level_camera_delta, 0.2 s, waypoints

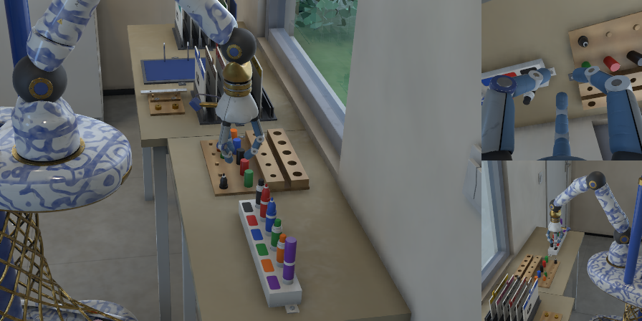R 8 744 1350, 0 100 1, 56 -1 83, 35, tips 0 -25 146, 22 12 146, -22 13 147. Base. Camera 867, 1 49 87, 100 -3 0

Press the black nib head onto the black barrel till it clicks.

R481529534499507500501t500500500i501500500m500500500 B500500500
